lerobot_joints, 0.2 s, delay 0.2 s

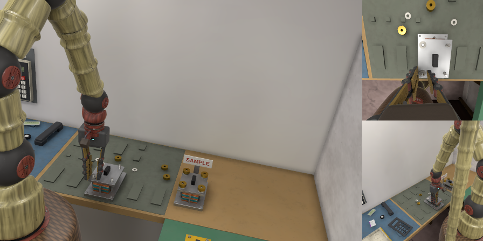R joints -8 -3 39 120 -1 24 -16, 387 50 75, -1 -1 -100, 42 -91 1, 25. Torso joints 206. Base. Camera -430 -691 883, 78 41 -47, 52 -85 12
{"j1.pos": -8.2, "j2.pos": -3.2, "j3.pos": 39.3, "j4.pos": 120.0, "j5.pos": -1.0, "j6.pos": 24.1, "j7.pos": -15.6, "grip.pos": 19, "t1.pos": 205.7, "forward.pos": 0.0, "left.pos": 0.0, "turn_left.pos": 0.0}

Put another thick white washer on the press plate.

{"j1.pos": -7.2, "j2.pos": -4.3, "j3.pos": 36.9, "j4.pos": 119.2, "j5.pos": -0.1, "j6.pos": 28.0, "j7.pos": -17.0, "grip.pos": 19, "t1.pos": 205.7, "forward.pos": 0.1, "left.pos": 0.0, "turn_left.pos": 0.0}
